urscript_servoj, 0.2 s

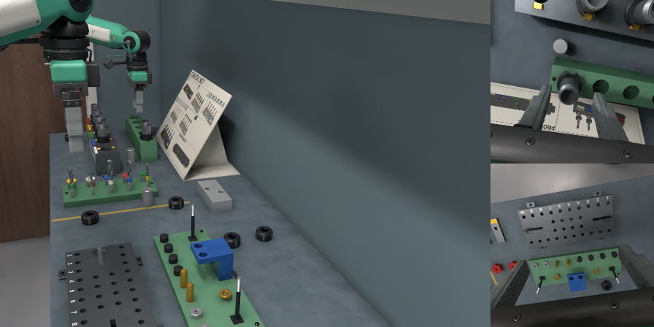R joints 127 77 -109 115 -76 102 -141, 462 -425 333, 0 0 -100, 0 100 0, 110. L joints 100 38 -107 80 -80 81 -141, 690 263 184, -1 0 -100, 0 100 0, 50. Torso joints 702. Base. Camera 435 -1146 568, 39 84 -38, 91 -40 6
servoj([2.2115, 1.3404, -1.8979, 2.0143, -1.3187, 1.7741, -2.4651]) # right
rq_move(0) # right
servoj([1.7394, 0.6682, -1.8641, 1.3916, -1.3972, 1.4129, -2.4562]) # left
rq_move(138) # left
set_torso([0.702])
set_base([0.000, 0.000, 0.0000])

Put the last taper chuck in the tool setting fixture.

servoj([2.2121, 1.3406, -1.8974, 2.0151, -1.3178, 1.7747, -2.4642]) # right
servoj([1.6871, 0.6218, -1.8611, 1.2960, -1.4111, 1.3800, -2.5084]) # left
set_base([0.000, 0.000, 0.0001])
